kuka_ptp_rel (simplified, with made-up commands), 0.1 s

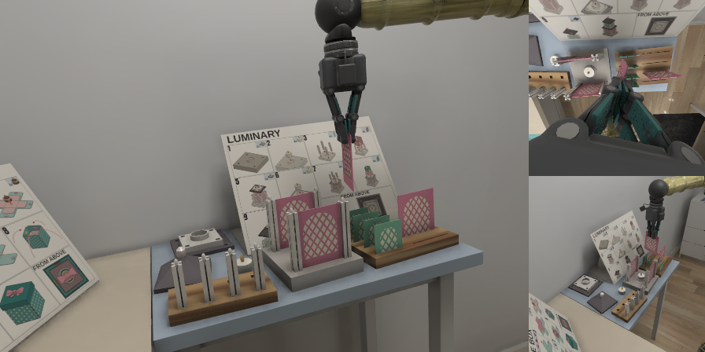R joints 121 34 79 107 117 90 -87, 651 -38 255, 0 0 -100, -38 -93 0, 1. Torso joints 495. Camera 30 365 335, 92 -33 -20, -36 -93 -10

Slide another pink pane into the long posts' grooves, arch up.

PTP_REL {A1 -0.37, A2 -0.81, A3 0.72, A4 -0.57, A5 0.14, A6 0.42, A7 -3.51}
GRIP(0.0)
